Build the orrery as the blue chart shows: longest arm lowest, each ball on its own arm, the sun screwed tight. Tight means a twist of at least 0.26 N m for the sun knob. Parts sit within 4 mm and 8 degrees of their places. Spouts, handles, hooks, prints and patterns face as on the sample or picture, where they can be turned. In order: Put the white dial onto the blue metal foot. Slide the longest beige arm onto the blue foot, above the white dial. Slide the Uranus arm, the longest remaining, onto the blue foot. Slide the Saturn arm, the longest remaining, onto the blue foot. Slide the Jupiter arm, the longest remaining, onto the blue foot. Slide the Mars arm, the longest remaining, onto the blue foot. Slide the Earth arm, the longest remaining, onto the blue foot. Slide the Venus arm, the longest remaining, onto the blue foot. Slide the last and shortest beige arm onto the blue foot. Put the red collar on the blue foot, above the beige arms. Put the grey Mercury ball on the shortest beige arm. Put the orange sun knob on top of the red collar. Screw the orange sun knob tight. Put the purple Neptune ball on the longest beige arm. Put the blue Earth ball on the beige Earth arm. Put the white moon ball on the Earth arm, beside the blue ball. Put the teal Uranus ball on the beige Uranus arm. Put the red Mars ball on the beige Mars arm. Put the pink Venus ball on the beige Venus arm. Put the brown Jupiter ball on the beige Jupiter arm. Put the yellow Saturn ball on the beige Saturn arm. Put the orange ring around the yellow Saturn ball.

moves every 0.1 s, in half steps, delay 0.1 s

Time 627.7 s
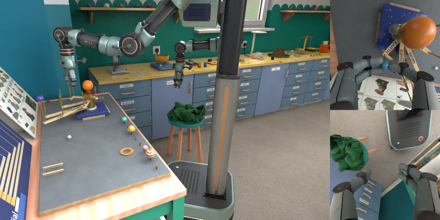C523 R525606612500600503465503406059t500461646i512538646m488538646e601532595 L391581513499600500560500420009t500514628i512488630m488488630e468530497

L502504501501404498500
L503504499500410500500
L503506499500438500500
L503506499500486500500
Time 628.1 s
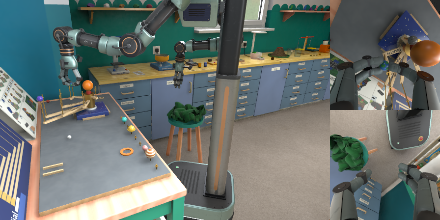C523 R525606612501600503465503406059t500461646i512538646m488538646e601532595 L391581513499600500594500466008t500514628i512488630m488488630e468530497

L501506498500530500500
L501506498498572499500
L501506498498594499500
L503506499500588500500
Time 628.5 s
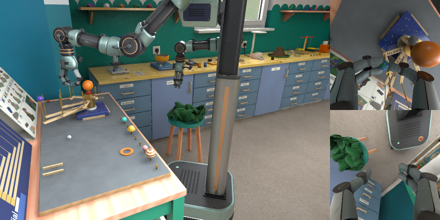C523 R525606612500600503465503406059t500461646i512538646m488538646e601532595 L391581513499600500586501449008t500514628i512488630m488489630e468530497

L503506499501568498500
L501506498499538497500
hold
hold
